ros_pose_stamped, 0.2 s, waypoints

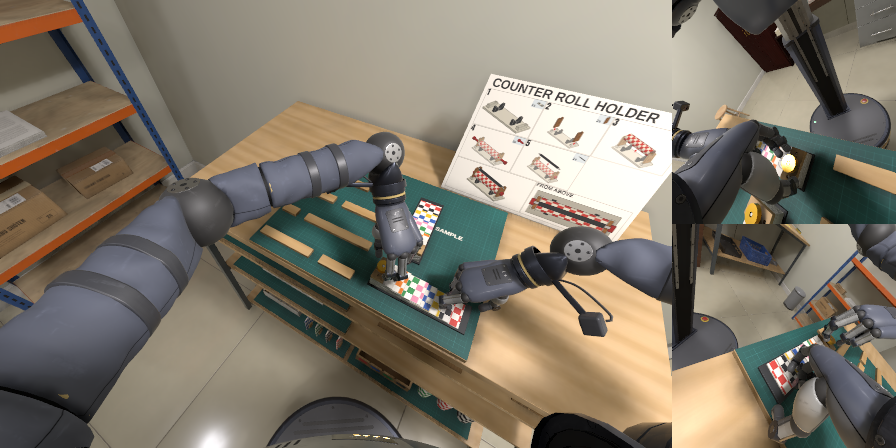R 324 -273 25, 0 2 -100, 8 100 2, 34, tips 15 13 110, 15 81 110, 7 43 74, -10 40 66, -21 39 60. L 411 -121 70, 0 0 -100, 97 25 0, 36, tips 15 -21 124, 24 -72 125, 6 -72 125, -10 -41 66, -21 -39 60. Base. Head -3 51. Camera 125 -4 560, 63 -4 -78, -6 -100 0
right_pose: {position: {x: 0.3238, y: -0.2727, z: 0.0246}, orientation: {x: 0.043, y: 0.999, z: 0.009, w: 0.000}}
right_gripper: {position: 0.0339}
right_thumb: {thumb_x: 0.0153, thumb_y: 0.0131, thumb_z: 0.1099}
right_index: {index_x: 0.0152, index_y: 0.0807, index_z: 0.1102}
right_middle: {middle_x: 0.0065, middle_y: 0.0434, middle_z: 0.0740}
right_ring: {ring_x: -0.0098, ring_y: 0.0403, ring_z: 0.0662}
right_little: {little_x: -0.0211, little_y: 0.0389, little_z: 0.0597}
left_pose: {position: {x: 0.4114, y: -0.1208, z: 0.0701}, orientation: {x: 0.611, y: 0.791, z: 0.001, w: 0.000}}
left_gripper: {position: 0.0365}
left_thumb: {thumb_x: 0.0150, thumb_y: -0.0209, thumb_z: 0.1242}
left_index: {index_x: 0.0236, index_y: -0.0725, index_z: 0.1252}
left_middle: {middle_x: 0.0061, middle_y: -0.0722, middle_z: 0.1250}
left_ring: {ring_x: -0.0098, ring_y: -0.0407, ring_z: 0.0658}
left_little: {little_x: -0.0214, little_y: -0.0391, little_z: 0.0598}
base: {forward: 0.0000, left: 0.0000, turn_left: 0.000}
head: {pan: -0.059, tilt: 0.891}

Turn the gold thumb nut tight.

right_pose: {position: {x: 0.3230, y: -0.2759, z: 0.0188}, orientation: {x: 0.041, y: 0.999, z: 0.001, w: -0.001}}
right_gripper: {position: 0.0324}
right_thumb: {thumb_x: 0.0154, thumb_y: 0.0132, thumb_z: 0.1098}
right_index: {index_x: 0.0160, index_y: 0.0774, index_z: 0.1117}
right_middle: {middle_x: 0.0066, middle_y: 0.0434, middle_z: 0.0742}
right_ring: {ring_x: -0.0099, ring_y: 0.0398, ring_z: 0.0656}
right_little: {little_x: -0.0208, little_y: 0.0388, little_z: 0.0598}
left_pose: {position: {x: 0.4118, y: -0.1197, z: 0.0696}, orientation: {x: 0.464, y: 0.886, z: 0.002, w: 0.000}}
left_thumb: {thumb_x: 0.0153, thumb_y: -0.0204, thumb_z: 0.1241}
left_index: {index_x: 0.0244, index_y: -0.0732, index_z: 0.1251}
left_middle: {middle_x: 0.0061, middle_y: -0.0728, middle_z: 0.1254}
left_ring: {ring_x: -0.0098, ring_y: -0.0407, ring_z: 0.0660}
left_little: {little_x: -0.0208, little_y: -0.0393, little_z: 0.0592}
